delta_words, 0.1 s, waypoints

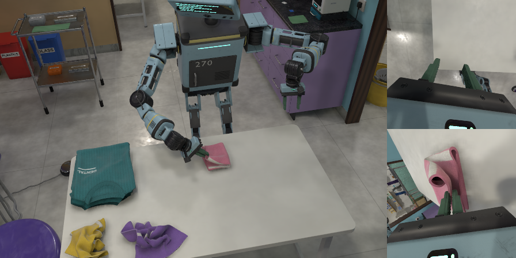R -1 1336 1351, 71 68 18, -66 74 -16, 6. L 438 1166 1498, 3 99 -17, -100 3 1, 55. Base. Camera 2172, -3 65 76, 100 5 0

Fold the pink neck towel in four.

R left 7 down 7 near 3 tipaway 1 tipright 4 open 1 L right 0 tipaway 0 B500500500
